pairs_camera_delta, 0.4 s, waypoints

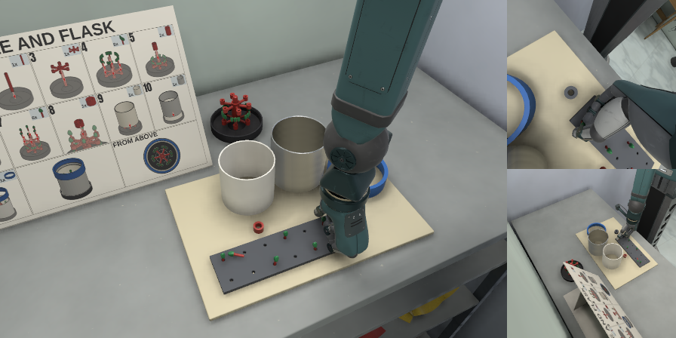R 121 104 677, -28 18 94, 38 92 -6, 9, tips 20 16 126, 20 38 113, 6 40 64. Base. Camera 573, -1 -70 -72

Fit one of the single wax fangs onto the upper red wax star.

position x=-1 y=+0 z=+1 rotation rx=+0.0 ry=-0.2 rz=-0.1 grip=-5 thumb thumb_x=-1 thumb_y=+7 thumb_z=+0 index index_x=+0 index_y=+2 index_z=+1 middle middle_x=+0 middle_y=+0 middle_z=+0 | base forward=+0 left=+0 turn_left=+0.0
